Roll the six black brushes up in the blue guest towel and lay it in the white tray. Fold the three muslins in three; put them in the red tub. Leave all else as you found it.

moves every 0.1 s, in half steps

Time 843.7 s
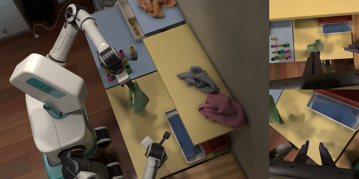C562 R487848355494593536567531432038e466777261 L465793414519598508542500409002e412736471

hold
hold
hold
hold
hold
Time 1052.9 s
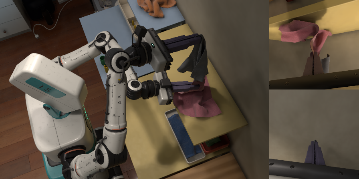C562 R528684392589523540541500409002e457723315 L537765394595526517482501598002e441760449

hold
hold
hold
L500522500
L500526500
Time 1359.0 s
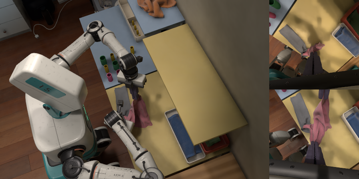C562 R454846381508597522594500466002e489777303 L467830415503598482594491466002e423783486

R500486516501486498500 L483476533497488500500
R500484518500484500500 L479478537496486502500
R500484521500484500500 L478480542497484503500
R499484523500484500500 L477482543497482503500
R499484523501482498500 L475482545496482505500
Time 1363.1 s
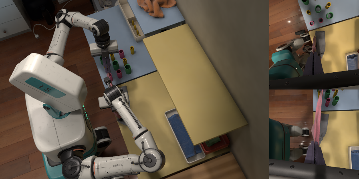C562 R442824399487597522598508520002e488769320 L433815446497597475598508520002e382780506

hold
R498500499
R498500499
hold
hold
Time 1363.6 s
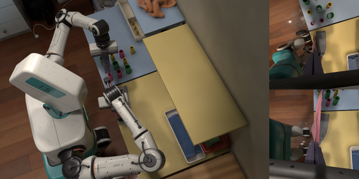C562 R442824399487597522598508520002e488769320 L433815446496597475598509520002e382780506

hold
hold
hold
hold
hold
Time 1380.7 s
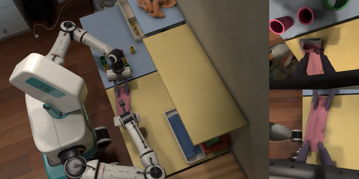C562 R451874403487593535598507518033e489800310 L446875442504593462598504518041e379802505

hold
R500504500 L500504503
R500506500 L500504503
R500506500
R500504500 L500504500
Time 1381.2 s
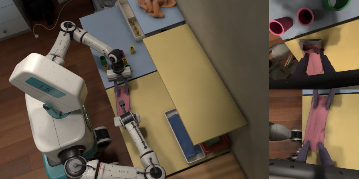C562 R451876403487593535598507518033e489801310 L446875442503593462598504518041e379802505

hold
R500502500
hold
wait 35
R500502500500500497500 L500502500501500498500
R500504500502500494500 L499504502501500496500
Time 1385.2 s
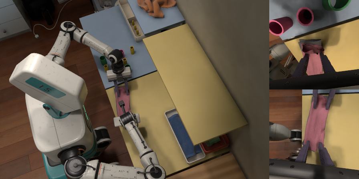C562 R451876403488593536598505518033e489801311 L446876442504593463598503518041e379802505

R498504499502500491500 L499504502501500496500
R500504497502500491500 L500506500501500496500
R501506498500500494500
L499504502
hold
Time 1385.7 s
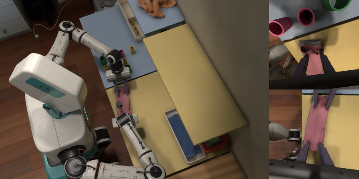C562 R451876403493593537598500518033e489802311 L446876442507593463598500518041e377802505

hold
L500500500
L500496500
L500490500
L500482500e500486503
L501476498
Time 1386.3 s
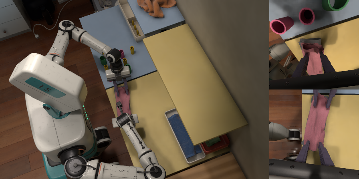C562 R451876402493593537598500518033e489802311 L446873442507593463598500518041e377801506

L501474496
L503476484
L505480470500500500503
L507484448
L510490430
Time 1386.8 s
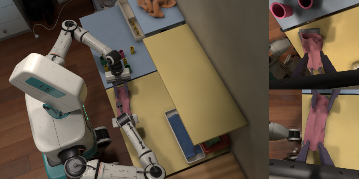C562 R451876402493593537598500518033e489802311 L447868434507593463598500519044e382800505

L511500423
L508510428
L505516451
L504520474
L501522490
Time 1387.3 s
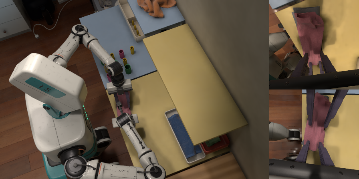C562 R451876402493593537598500518033e489802311 L449871420507593463598500518044e394805501

L500522497
L500520500
L501518498
L501514498
L499508502
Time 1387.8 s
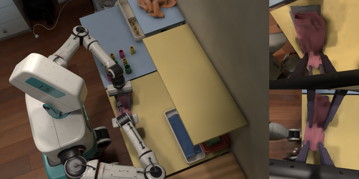C562 R451876402493593537598500518033e489802311 L449875420507593463598500519044e394808500

L498506509
L498504514
L499502520
L498502524
L497502529
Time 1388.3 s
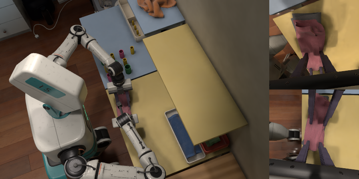C562 R451876402493593537598500518033e489802311 L448876424507593463598500518044e391807502

L495500530
L497500531
L497502531
L497502531
L495500530
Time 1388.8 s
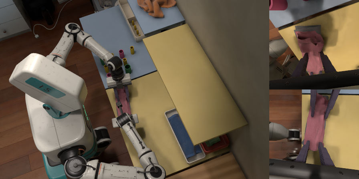C562 R451876402493593537598500518033e489802311 L447876432507593463598500518044e384805504

L497500529
L498500524
L499500520
L499500517
L500494513
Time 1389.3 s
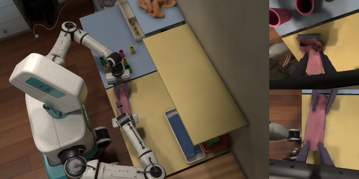C562 R451876402493593537598500518033e489802311 L446876438507593463598500518044e380803505

L499484510
L500470513e493480505
L499460517
L496460520
L495462525
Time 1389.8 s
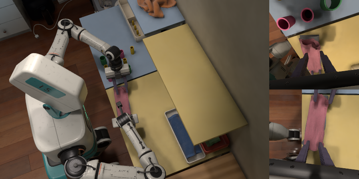C562 R451876402493593537598500518033e489802311 L446867443507593463598500519044e377799506

L495472522
L499482517
hold
hold
L500500500
hold
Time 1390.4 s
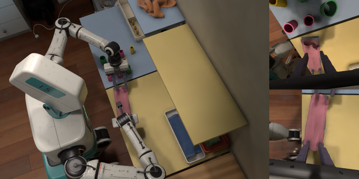C562 R451876402493593537598500518033e489802311 L445863446507593463598500518044e375797506

R500502500500500500503e502494501 L500500500
R501496498498502499503
R500488497498502499503
R500480500498504499500 L499502502503508497500
R501476498498504499500 L499500502504514495500
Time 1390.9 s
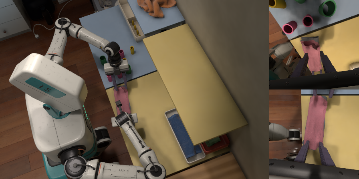C562 R451873402494593536599500516036e489800312 L445863446507593464599499515044e375797506

R501474498496506499500 L499500502507518495500
R501476498497508500500 L499500504508520494500
R501480498497510500500 L499502504509524492500
R501484498497510500503 L497502503509526492500
R500488500499512502500 L497500503511526491500
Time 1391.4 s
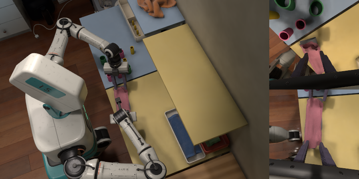C562 R452868402497594534600500508039e490796313 L444864447506595470599492493044e376797506

R500492500500514500500 L499500504511528491503
R500494500500518500500 L499500504511530491500
R502494501499518502500 L499502504511530491500
R502496501499516502500 L499502504511526491500
R500498500500514500500 L500500503508520494500
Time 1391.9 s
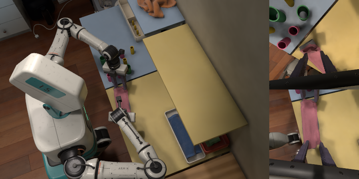C562 R452866402502594533600501492039e490796315 L444864448508597478593485466047e378797506

R500498500502514501500 L500500503507518495500
R501498498500514503503 L500500503507516495500
R501498498499514502500 L499500502505516494500
R499498502500514500500 L499500502505518494500
R499498502500514500500 L499502504508518494500
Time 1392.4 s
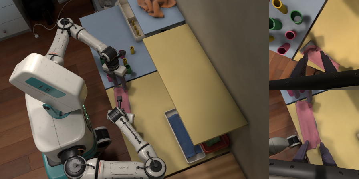C562 R452866402505594533598502478042e490797317 L444864449510598483585483451047e378797506

R502498501499514502500 L500502503508518494500
R500498500499516502500 L499500502507518495500
R500498500499518502500e501496511 L499500502507518495500
R500498500502518501500 L499500502507518495500
R503498500500518500503 L500500503505516494500
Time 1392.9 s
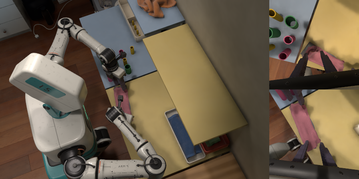C562 R452865402509594532593503463042e490797319 L444864449512598487575482436047e378796506

R501498498499518502500 L500500503505516494500
R500498500499518502500 L500500503507518495500
R500500500499518502500 L500500503507518495500
R502500501502520501500 L502500501505516494500
R500498500502520501500 L500500503505516494500
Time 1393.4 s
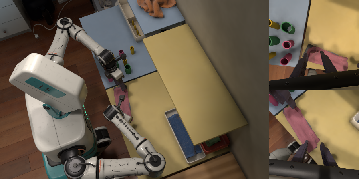C562 R452865402514595529585504447045e489799322 L444864450516598490562482424047e377796506

R498498499499520502500 L499500502507516495500
R500500500499520502500 L499500502507516495500e499492502
R502500501502520501500 L502500501507516495503
R500498500502520501500 L500500503507516495500
R500498500499520502500 L499500502505514494500
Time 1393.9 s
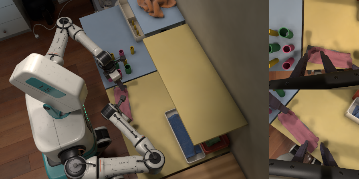C562 R452864402518595526573506432045e489800326 L444864451519598494549485414050e377795506

R500500500499520502500 L500500503505514494500
R500500500499520502503 L502500501505514497500
R500500500502520501500 L500500500505514497500
R500500500502520501500e497500513 L500500500504514495500
R499500502500520500500 L499500502504512495500
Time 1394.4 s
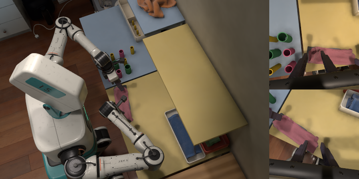C562 R452864402521595523558506419048e488802330 L444864451523597495537487408050e375795507

R500500500499520502500 L500500503504512495500
R500500500500520503500 L502500501505512497500
R500498500502518501500 L500500500505510497500
R500500500500518500500 L500500500504510495500
R500500500499520502500 L500500503504510495500
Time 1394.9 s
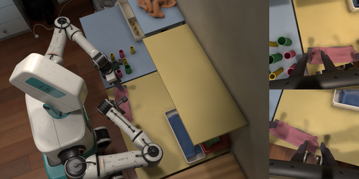C562 R452864402524595518542507410048e487803333 L444864451526596497526490404050e374795507

R500500500500524503500 L500500503505514497500
R498500499500528503500 L502498501505514497500
R498500499502530501500e494502519 L500498500503508497500
R500500500500526500500e497490519
R500500500500514500500
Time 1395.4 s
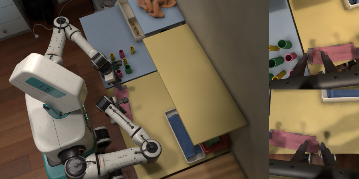C562 R452864402526596513520508402048e486804338 L444863452528596498519492402050e373795507

R500500500
hold
R500500500500500500500
L500502500
R500504500 L499504502
R497510500499500502503 L497510503
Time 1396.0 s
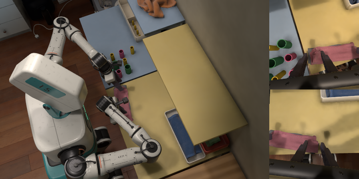C562 R452865402526596512518508402048e485804338 L444864452528596498519492402050e373795507

R497518500 L495518506
R497524500 L491524508
R498528499 L492528506503500500500
R498530499 L493530505
R498530499498500499500e499508502 L496530502
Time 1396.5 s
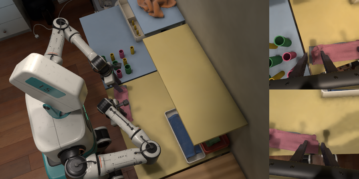C562 R451872401526596512518507402051e485807338 L442871453528596499519494402050e370797507

R500528500 L499528502
R500524500 L497524500
R500520500 L497520500
R498514499 L500514500
R498510499 L500508500
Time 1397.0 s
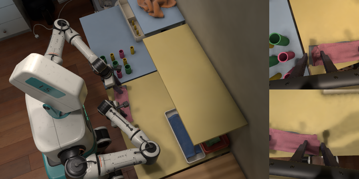C562 R451876402526596512518507402051e484809338 L442877453528596499519493402050e370799506

hold
hold
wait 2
R500508500499500502496 L501502498499500502495
R499508502499500502491 L503502497497500500491
R499508502 L501502496
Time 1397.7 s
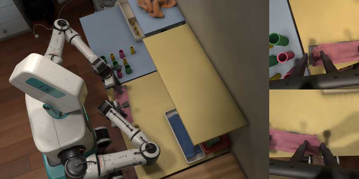C562 R451876402526596513518508402051e484810338 L442877453528596498519492402041e370799506

R497508503500500500486 L500502497500500500495
R499508502 L501502496
R500508500499500502494 L503502497498500499495
R499508502 L501502496497500500500
R500508500499500502495 L500502497499500502494
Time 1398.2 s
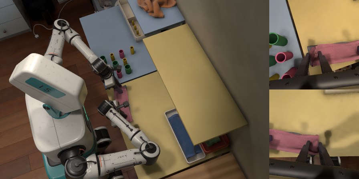C562 R451876403526596515518510402032e484810338 L442877452529596497519491402032e370799506

R500508500 L503502497
R498508499498500499495 L501502498498500499496
R499508502500500500500 L501502496
R500508500499500502494 L500504497497500500495
R500508500 L501504496
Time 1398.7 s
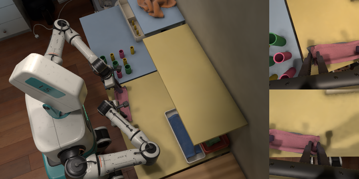C562 R451876405525595516518512402019e484810338 L442877451529595495519489402019e370799506

R500508500497500500494 L500504497499500502495
R499508502500500500500 L501504496
R499508504500500500493 L501504498500500500495
R499508504 L500504497498500499500
R500510503500500500495 L500504497497500500496
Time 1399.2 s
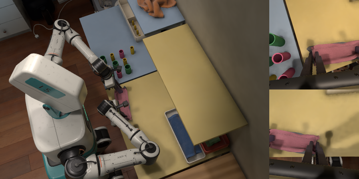C562 R450876405525595517518512402011e484810338 L442877450530595494518488402011e370799506

R500510506502500501500 L501504496
L503504497499500502492
R502510504 L501504496
R500510506502500501500 L501506496497500500500
hold
